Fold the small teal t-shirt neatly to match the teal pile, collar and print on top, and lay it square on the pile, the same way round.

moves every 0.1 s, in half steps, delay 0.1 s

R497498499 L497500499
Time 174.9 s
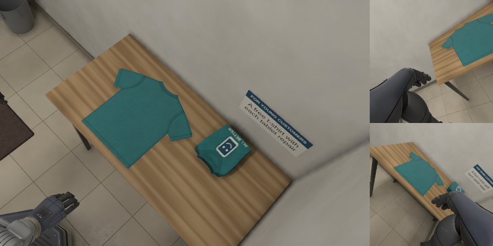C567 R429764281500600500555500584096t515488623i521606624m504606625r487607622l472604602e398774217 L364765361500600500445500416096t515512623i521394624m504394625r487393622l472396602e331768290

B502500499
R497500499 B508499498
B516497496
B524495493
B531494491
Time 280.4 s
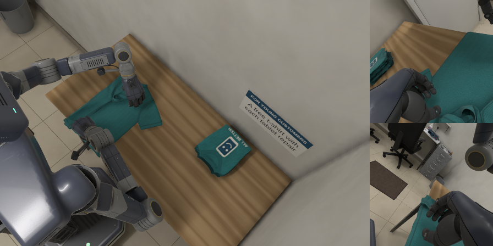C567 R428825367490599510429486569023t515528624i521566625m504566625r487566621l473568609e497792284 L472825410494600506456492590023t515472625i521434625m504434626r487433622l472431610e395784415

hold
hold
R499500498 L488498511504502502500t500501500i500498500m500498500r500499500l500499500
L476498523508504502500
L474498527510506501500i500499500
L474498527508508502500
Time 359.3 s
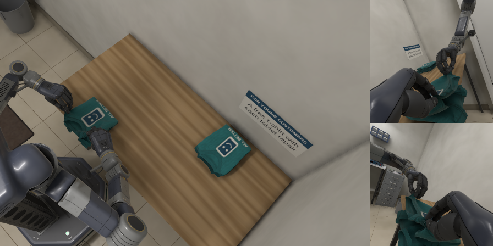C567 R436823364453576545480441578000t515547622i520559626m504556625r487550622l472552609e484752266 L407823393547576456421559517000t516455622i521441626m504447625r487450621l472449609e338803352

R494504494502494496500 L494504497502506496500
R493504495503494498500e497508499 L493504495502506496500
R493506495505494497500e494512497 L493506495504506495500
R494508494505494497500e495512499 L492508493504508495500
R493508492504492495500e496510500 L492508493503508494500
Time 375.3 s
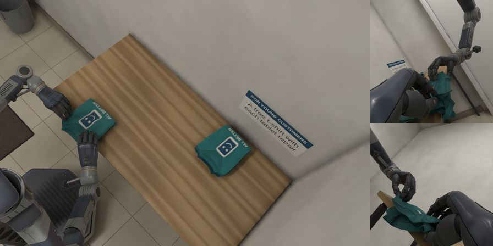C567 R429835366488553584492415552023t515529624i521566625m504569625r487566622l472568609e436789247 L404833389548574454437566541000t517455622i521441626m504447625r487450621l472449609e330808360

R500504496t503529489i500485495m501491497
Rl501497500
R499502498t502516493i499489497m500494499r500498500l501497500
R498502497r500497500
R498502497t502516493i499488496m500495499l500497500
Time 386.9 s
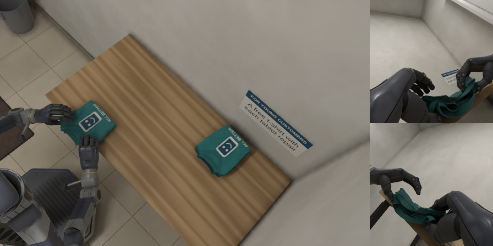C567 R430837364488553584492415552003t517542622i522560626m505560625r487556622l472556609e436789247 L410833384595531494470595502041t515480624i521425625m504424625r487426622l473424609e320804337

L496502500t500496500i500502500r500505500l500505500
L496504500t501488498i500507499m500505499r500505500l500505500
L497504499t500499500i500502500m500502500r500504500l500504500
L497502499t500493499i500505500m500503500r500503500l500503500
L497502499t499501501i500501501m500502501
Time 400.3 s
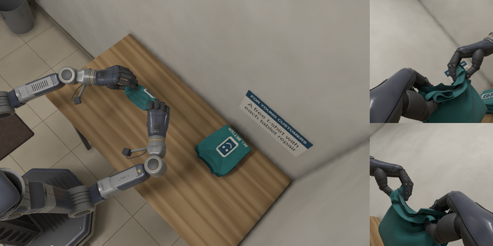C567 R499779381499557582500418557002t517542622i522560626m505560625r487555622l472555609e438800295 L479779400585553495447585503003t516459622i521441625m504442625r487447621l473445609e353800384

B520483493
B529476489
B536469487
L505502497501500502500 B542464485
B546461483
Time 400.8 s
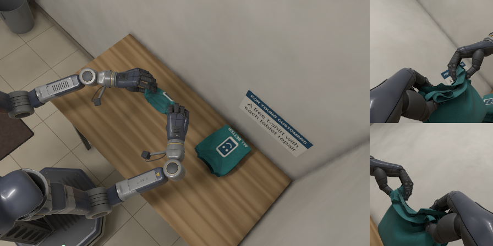C567 R529780376503557582503418557002t517542622i522560626m505560625r487555622l472555609e460800294 L509780396584553490447585506003t516459622i521441625m504442625r487447621l473445609e378800386

B548459482
B547459483
B545461484
B541465484
B536470486
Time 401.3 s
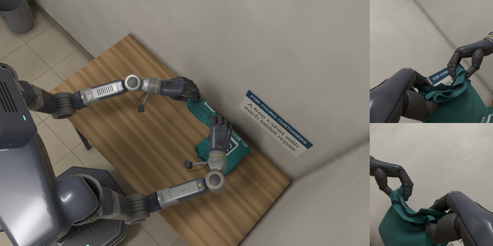C567 R563780367508557582506418557002t517542622i522560626m505560625r487555622l472555609e492800289 L544780388583553486447585509003t517459622i521441625m504442625r487447621l473445609e416800387

B529476489
B521483493
B511490496
hold
hold
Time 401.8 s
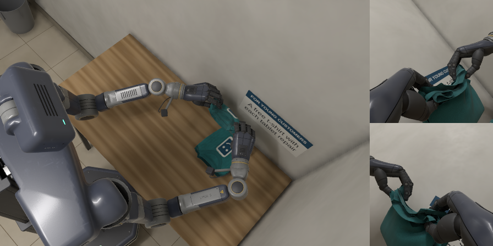C567 R577780363510557581508418557002t517542622i522560626m505560625r487555622l472555609e504800287 L559780385583553483448585510003t517459622i521441625m504442625r487447621l473445609e431800386

hold
hold
hold
hold
hold
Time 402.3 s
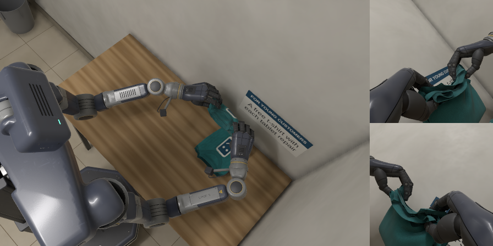C567 R577780363510557581508418557002t517542622i522560626m505560625r487555622l472555609e504800287 L559780385583553483448585510003t517459622i521441625m504442625r487447621l473445609e431800386

hold
hold
hold
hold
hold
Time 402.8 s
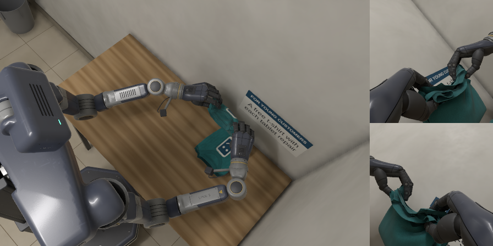C567 R576780363510557581508418557002t517542622i522560626m505560625r487555622l472555609e504800287 L558780385583553483448585510003t517459622i521441625m504442625r487447621l473445609e431800386

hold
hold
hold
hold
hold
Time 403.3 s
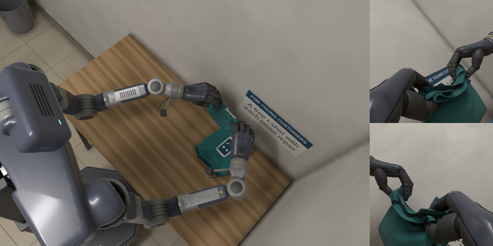C567 R576780363510557581508418557002t517542622i522560626m505560625r487555622l472555609e504800287 L558780385583553483448585510003t517459622i521441625m504442625r487447621l473445609e431800386

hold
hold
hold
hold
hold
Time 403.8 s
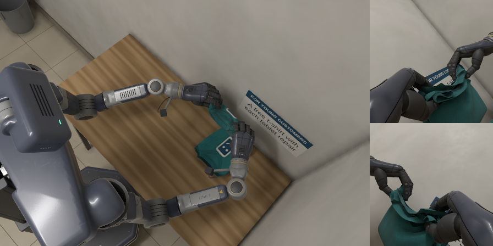C567 R576780363510557581508418557002t517542622i522560626m505560625r487555622l472555609e504800287 L558780385583553483448585510003t517459622i521441625m504442625r487447621l473445609e431800386

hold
R500498500 L499498498
R503498498 L503498498
R508500498500498500500 L505500497
R510502497 L508502498500498500500
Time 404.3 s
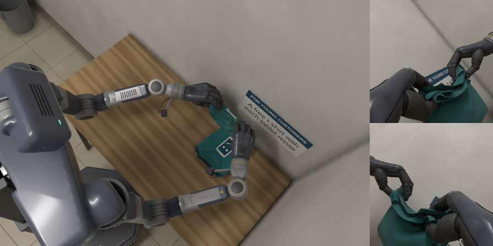C567 R577780363510557581507418557002t517542622i522560626m505560625r487555622l472555609e505799287 L559780385583553483448585510003t517459622i521441625m504442625r487447621l473445609e432800387

R511502496500498500500 L511504496
R516502495 L513502495500498500500
R519504496500498500500 L515504494
R519504496499496498500 L518506494500498500500
R520508495499496498500 L518506494
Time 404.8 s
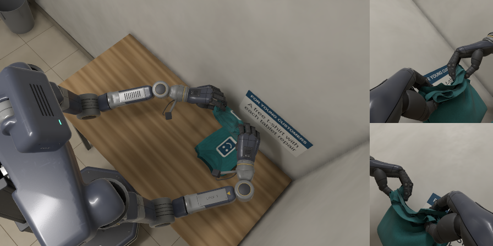C567 R583781362508557582506418557002t517542622i522560626m505560625r487555622l472555609e510796287 L564781383583553485447585509003t517459622i521441625m504442625r487447621l473445609e435798387

R520510495500496500500 L517508493500498500500
R520510495500496500500 L518510494500496500500
R519510496 L518510494
R520512495500498500500 L516512495502498499500
R519514496500496500500 L516514495500496500500
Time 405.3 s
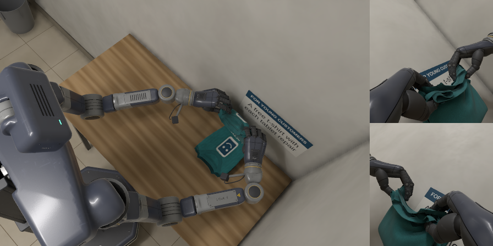C567 R589785361505557582504418557002t517542622i522560626m505560625r487555622l472555609e516792287 L570785382584553487447585508003t517459622i521441625m504442625r487447621l473445609e439797385

R517514497499496498500 L516514495
R517514497499496498500 L513514495
R515514498500496500500 L511514496501498497500
R513514499500498500500 L511514498
R511512498499498498500 L508514498500498500500
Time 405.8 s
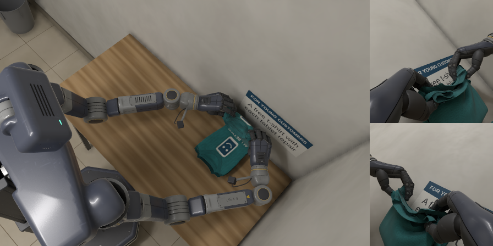C567 R594790360502557582502418557002t517542622i522560626m505560625r487555622l472555609e522787288 L575790381584553489448585507003t516459622i521441625m504442625r487447621l473445609e443796381

R509512499499496498500 L508512498
R509510499 L505510497500498500500
R506508499 L503510498
R502506499500498500500 L502508499
R500504500 L500502500
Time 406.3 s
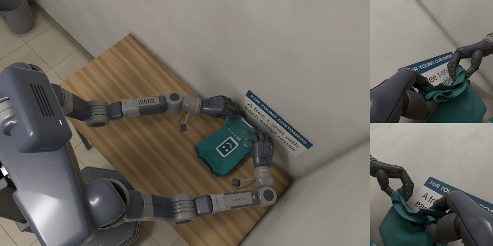C567 R597793360500557582500418557002t517542622i522560626m505560625r487555622l472555609e526783289 L577793380584553490448585506003t516459622i521441625m504442625r487447621l473445609e445796378

hold
hold
hold
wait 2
L496496500
R496496500
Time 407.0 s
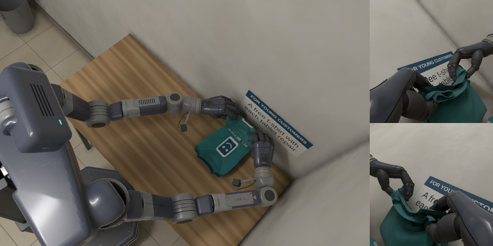C567 R597793360500557582500418557002t517542622i522560626m505560625r487555622l472555609e526782289 L577793380584553490448585506003t516459622i521441625m504442625r487447621l473445609e445795378

hold
L497498502
hold
hold
R499500503 L496498500500496500500
R503500505 L496500500500492500500
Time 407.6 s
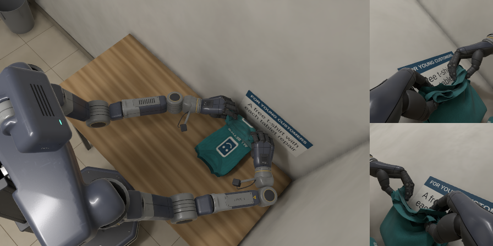C567 R597794360500557582500418557002t517542622i522560626m505560625r487555622l472555609e526782289 L577793380584553491447585506003t516459622i521441625m504442625r487447621l473445609e445796377

R503500505 L496502498500492500500
R501500506 L496502498500492500500
R501502506 L496502498500492500500
R500500504 L496502500500492500500
R499502503500498500500 L496502500500492500500
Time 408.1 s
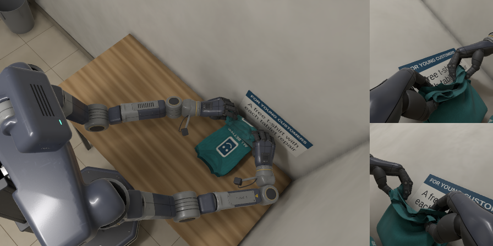C567 R599795362500557582500418557002t517542622i522560626m505560625r487555622l472555609e528780290 L577794380585553498447585501003t516459622i521441625m504442625r487447621l473445609e444797373

R498502501 L496504500500494500500
R498504501 L497504499500496500500
R497506499 L497506499
R496506500 L496508500
R496506500 L496508500
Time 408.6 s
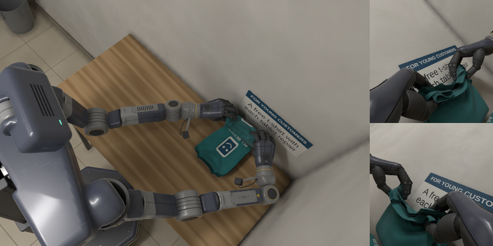C567 R599797362499557582499418557002t517542622i522560626m505560625r487555622l472555609e530778290 L577796380585553500447585500003t516459622i521441625m504442625r487447621l473445609e444797370

R496508500 L497508499
R496508498 L497508502
R495508499 L496508500
R495506499 L497506499
R492506498 L495504499
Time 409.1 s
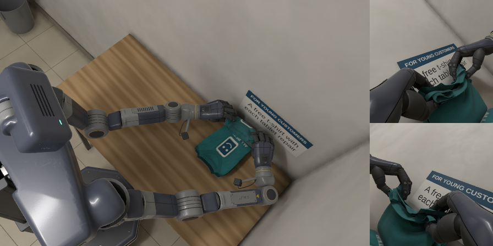C567 R599799362499557582499418557002t517542622i522560626m505560625r487555622l472555609e530777291 L577799380585553500447585500003t516459622i521441625m504442625r487447621l473445609e444797368

R491502496 L491504496500502500500
R488502491 L487504494
R483502487500498500500 L484502493500502500500
R480502486 L482502489500504500500
R479502487 L481502488
